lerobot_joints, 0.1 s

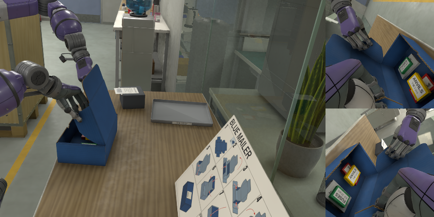R joints 72 47 -50 110 66 -58 -40, 543 -109 176, 50 -4 -87, 15 99 4, 0, tips 15 37 123, 20 49 125, 4 51 124, -13 53 122. L joints 129 49 -124 108 83 -18 -29, 546 111 174, 50 2 -87, -12 99 -4, 0, tips 15 -39 123, 21 -50 124, 4 -53 125, -12 -55 122. Torso joints 453. Base. Camera 778 -978 636, 3 90 -42, 100 0 8
{"right_j1.pos": 72.4, "right_j2.pos": 46.6, "right_j3.pos": -49.5, "right_j4.pos": 110.0, "right_j5.pos": 65.7, "right_j6.pos": -57.6, "right_j7.pos": -40.4, "right_grip.pos": 0, "right_thumb_x.pos": 14.6, "right_thumb_y.pos": 37.4, "right_thumb_z.pos": 123.2, "right_index_x.pos": 20.2, "right_index_y.pos": 48.6, "right_index_z.pos": 124.7, "right_middle_x.pos": 4.2, "right_middle_y.pos": 51.1, "right_middle_z.pos": 124.3, "right_ring_x.pos": -13.1, "right_ring_y.pos": 52.7, "right_ring_z.pos": 122.0, "left_j1.pos": 129.1, "left_j2.pos": 49.1, "left_j3.pos": -124.2, "left_j4.pos": 108.2, "left_j5.pos": 82.9, "left_j6.pos": -18.0, "left_j7.pos": -29.1, "left_grip.pos": 0, "left_thumb_x.pos": 15.1, "left_thumb_y.pos": -38.9, "left_thumb_z.pos": 122.9, "left_index_x.pos": 21.0, "left_index_y.pos": -50.3, "left_index_z.pos": 124.0, "left_middle_x.pos": 4.4, "left_middle_y.pos": -52.7, "left_middle_z.pos": 124.7, "left_ring_x.pos": -11.9, "left_ring_y.pos": -54.7, "left_ring_z.pos": 121.7, "t1.pos": 452.6, "forward.pos": 0.0, "left.pos": 0.0, "turn_left.pos": 0.0}

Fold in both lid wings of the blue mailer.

{"right_j1.pos": 66.3, "right_j2.pos": 48.9, "right_j3.pos": -49.4, "right_j4.pos": 115.3, "right_j5.pos": 55.4, "right_j6.pos": -50.9, "right_j7.pos": -36.7, "right_grip.pos": 0, "right_thumb_x.pos": 19.1, "right_thumb_y.pos": 67.5, "right_thumb_z.pos": 107.6, "right_index_x.pos": 19.2, "right_index_y.pos": 29.6, "right_index_z.pos": 114.6, "right_middle_x.pos": 4.7, "right_middle_y.pos": 43.3, "right_middle_z.pos": 120.2, "right_ring_x.pos": -11.9, "right_ring_y.pos": 46.8, "right_ring_z.pos": 119.5, "left_j1.pos": 118.4, "left_j2.pos": 54.0, "left_j3.pos": -115.0, "left_j4.pos": 113.3, "left_j5.pos": 53.2, "left_j6.pos": -20.5, "left_j7.pos": -9.3, "left_grip.pos": 0, "left_thumb_x.pos": 19.1, "left_thumb_y.pos": -67.4, "left_thumb_z.pos": 109.1, "left_index_x.pos": 19.5, "left_index_y.pos": -35.3, "left_index_z.pos": 116.5, "left_middle_x.pos": 4.9, "left_middle_y.pos": -43.7, "left_middle_z.pos": 120.1, "left_ring_x.pos": -11.2, "left_ring_y.pos": -48.1, "left_ring_z.pos": 118.8, "t1.pos": 453.2, "forward.pos": 0.1, "left.pos": 0.3, "turn_left.pos": 0.0}
